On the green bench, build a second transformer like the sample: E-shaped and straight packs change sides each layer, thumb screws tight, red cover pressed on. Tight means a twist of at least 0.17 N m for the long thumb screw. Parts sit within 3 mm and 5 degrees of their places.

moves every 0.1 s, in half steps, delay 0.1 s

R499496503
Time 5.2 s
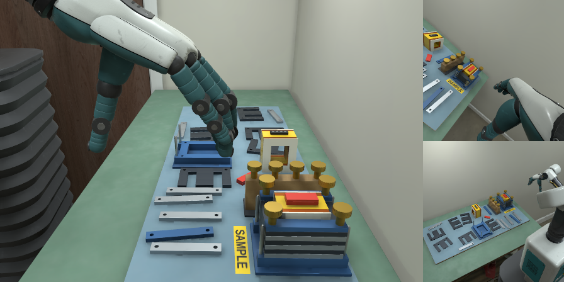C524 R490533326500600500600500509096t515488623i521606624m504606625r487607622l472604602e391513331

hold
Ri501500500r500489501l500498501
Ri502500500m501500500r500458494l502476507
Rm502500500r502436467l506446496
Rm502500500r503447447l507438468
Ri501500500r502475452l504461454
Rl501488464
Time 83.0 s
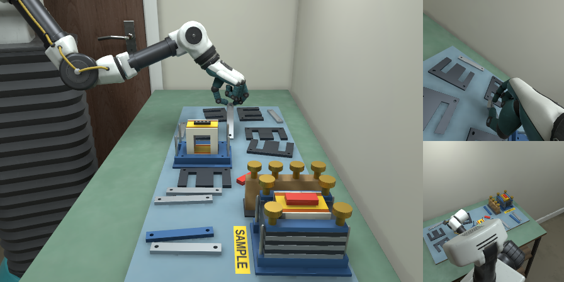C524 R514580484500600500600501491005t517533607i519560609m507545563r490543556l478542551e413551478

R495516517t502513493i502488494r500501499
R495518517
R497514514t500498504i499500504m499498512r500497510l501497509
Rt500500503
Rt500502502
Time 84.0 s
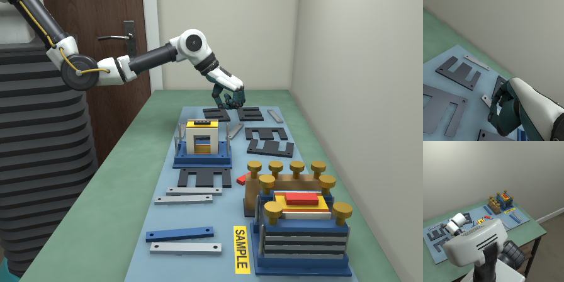C524 R514584488500600501600501491000t518539606i519552607m506544573r490541566l479539560e412552482

Rt499488502
Rt500492502
Rt500496500
hold
R497500503
R496510508500496500500
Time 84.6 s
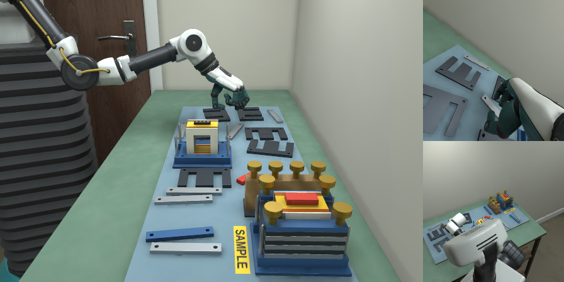C524 R514584488500600501600501491015t517526607i517568608m506544574r490541566l479539559e412552482

R495522515500492500500
R495528517499490498500
R496528518499490498500
R495526517499490498500
R495522515500492500500
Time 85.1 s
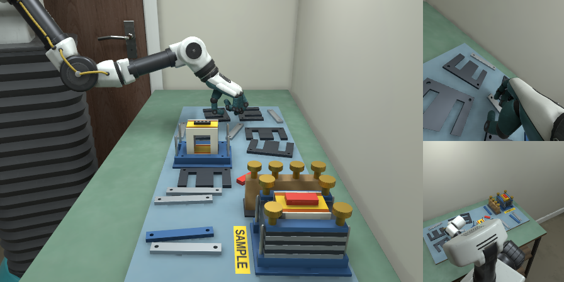C524 R514590491500600500600500497015t517526606i517568608m506544574r490541566l479539559e410553483

R497514510
hold
R499496503
hold
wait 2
R500486500499504498500
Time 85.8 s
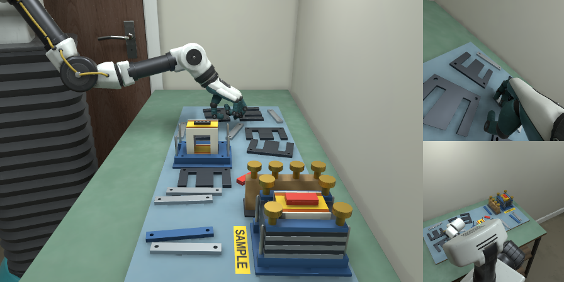C524 R513594493500600500600500501015t517526606i517568608m506544574r490541566l479539559e410554484

R506476498499508498500
R515478495500522500500
R524490491498534501500
R530500489498544501500
R533502490499544498500
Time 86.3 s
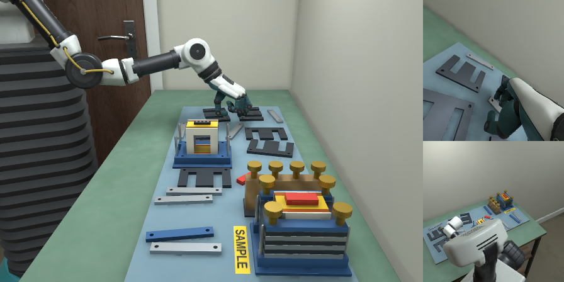C524 R517591492500600500599500484015t517526606i517568608m506544574r490541566l479539559e413552487

R525506493499534498500
R513512495498520501500
R503508497498510501500
hold
hold
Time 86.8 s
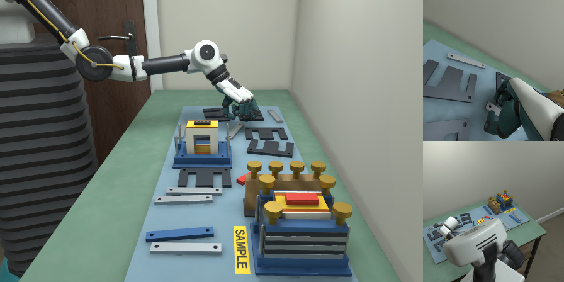C524 R522594490500600499593500463015t517526606i517568608m506544574r490541566l479539559e419548491

hold
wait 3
R498504501
R496516501502500499500
R496520501
R496514501
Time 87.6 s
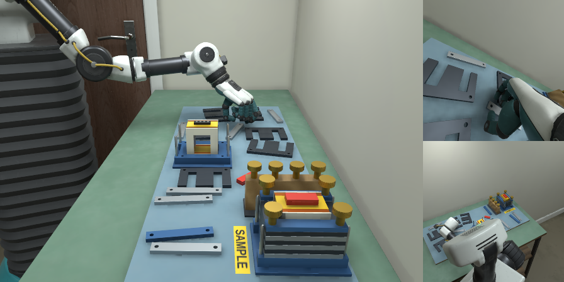C524 R522596490500600500593500463015t517526606i517568608m506544574r490541566l479539559e419548492

R498504501
R498502501
R498502501
R499502503
R499500503
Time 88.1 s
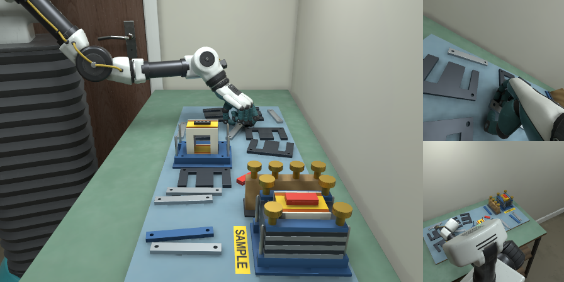C524 R522598490500600500593500463015t517526606i517568608m506544574r490541566l479539559e418548492

R496500501
R496500501
hold
hold
Rt500505500i500495500
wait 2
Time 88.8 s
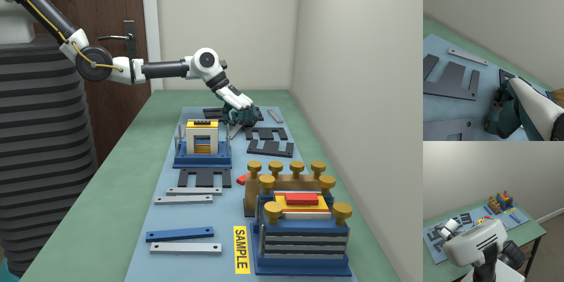C524 R522599490500600500593500463014t517526606i517568608m506544574r490541566l479539559e418548492

Ri500495500
Rt500501500
Rt500497500i501495500
Rt500501499i500497499
Rt501509496i502490495m500500497r500500498l500500498
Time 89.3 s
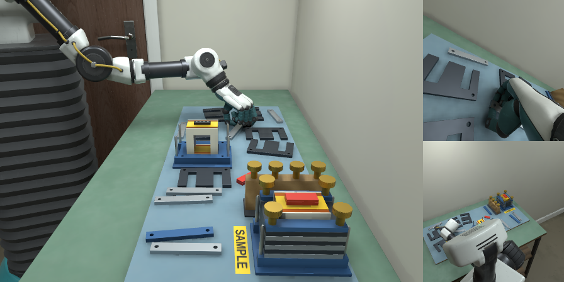C524 R522599490500600500593500463008t517530606i518562608m506544574r490541566l479539559e418548492

R496500501t502518492i503485491r500500497
Rt502518491i503483490m500500497l501500497
Rt502520490i504481489m500500497r500500497
Rm500500497r500500497l501501497
R499500503500498500500m500500497
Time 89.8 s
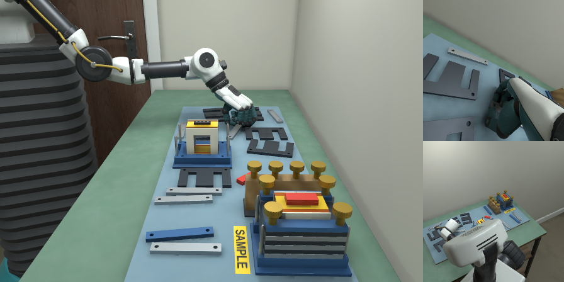C524 R522599490500600500593500463005t518532606i520561607m506544571r490541563l479539557e418548492

Rm500500497r500500497l500500498
Rm500500497l500500498
R497500499
Rm500500497r500501497l500501498
hold
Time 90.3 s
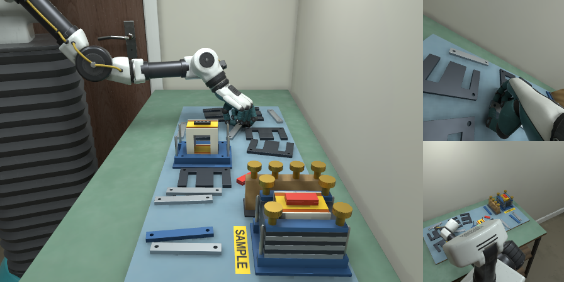C524 R522599490500600500593500464006t517532606i518561608m506544566r490540559l479540553e418548492

hold
R498476501m500501498r499501499l500501499
R497450499
R500414500
R498394501
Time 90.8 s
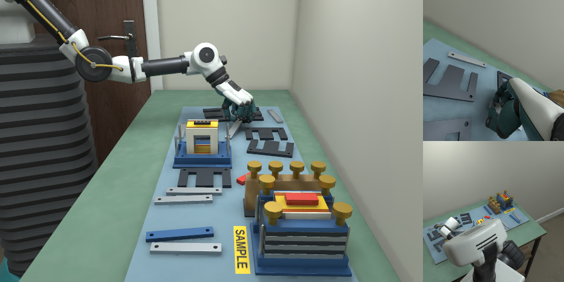C524 R522593490500600500593500464006t518532607i518561608m506545563r490542556l478542551e418548491

R498380501
R498376501
R498374501
R497378499500502500500
R495398485499512503500
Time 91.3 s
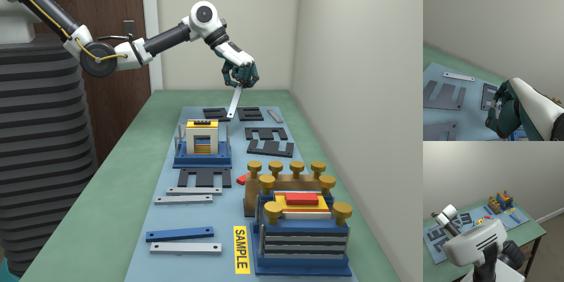C524 R522565490501600500593500464006t518531607i518561608m506545562r490542556l478542551e422545491

R491426463499526503500
R484458431498540505500
R476480404498552505500
R472490389498558505500
R471494385500558506500
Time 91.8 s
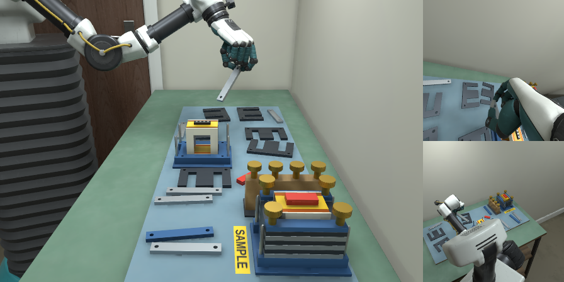C524 R518553475498600500578502438006t518531607i518561608m506545562r490542556l478542551e428540486

R470496383500560506500
R471496385500560506500
R471494385500560506500
R472494387500558506500
R472494387500556506500
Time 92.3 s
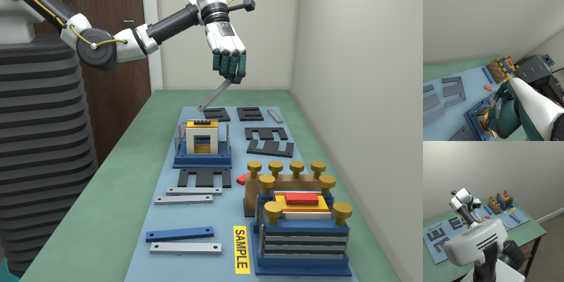C524 R511553446493600503538506408006t518531607i518561608m506545562r490542556l478542551e430536471

R473500395499552504500
R478520423501542504500
R486544454501528502500
R492566479501514502500
R495574493
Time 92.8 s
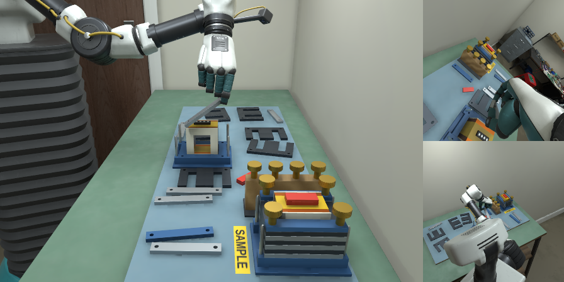C524 R507559426492599507503508400006t518531607i518561608m506545562r490542556l478542551e432529461

R496568501
R497550503
R496526501
R496508501
hold
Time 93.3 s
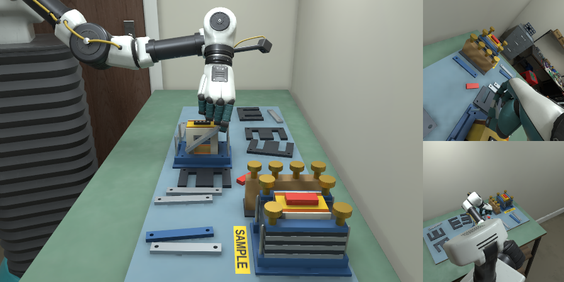C524 R507573426492599508502508400006t518531607i518561608m506545562r490542556l478542551e430533463

hold
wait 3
R498500507500496500500
R498506513499492498500
R497510516499490498500
R497512514499490498500
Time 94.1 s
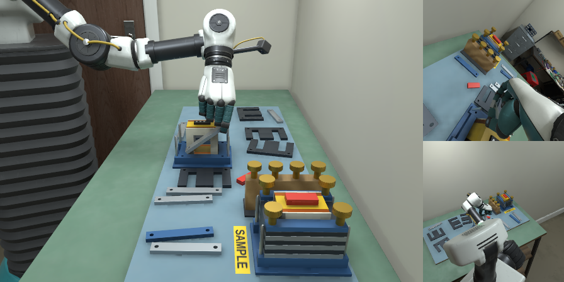C524 R507574427492599507505508400006t518531607i518561608m506545562r490542556l478542551e430534463

R497516510t501520488r500501499
R496522508
R497526503500502500500
R497528503
R497528503501504502500
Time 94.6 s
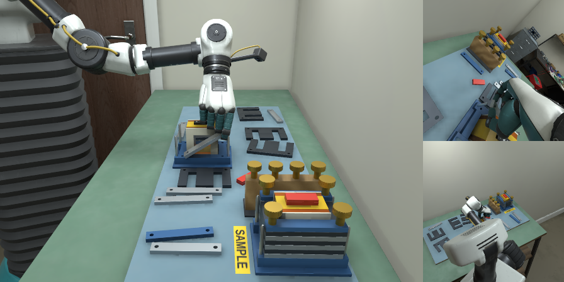C524 R507579429493599507509507401006t518532607i518561608m506545562r490543556l478542551e428536464

R495530504500504500500
R495530504500508500500
R497526503498510501500
R497522503498514501500
R497518503497512499500
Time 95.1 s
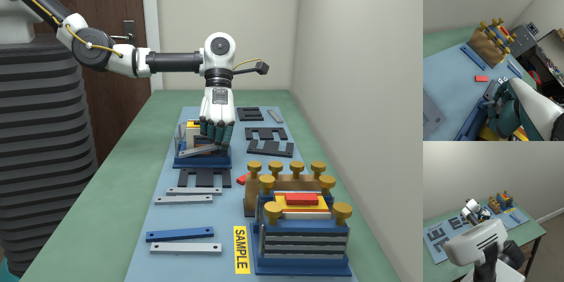C524 R507587429492599507503508400006t518532607i518561608m506545562r490543556l478542551e430535467

R497510503499508498500
hold
R496496501
hold
hold
R496498501498502501500
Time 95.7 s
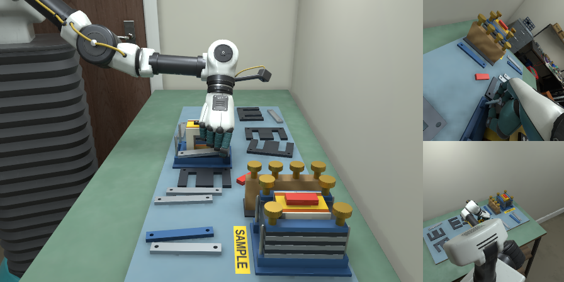C524 R507590430492599507497507400006t517532607i518561608m506545562r490543556l478542551e432534469

R497500503498506501500
R497504503498510501500
R495506504499512498500
R496506506500510500500
R496506506
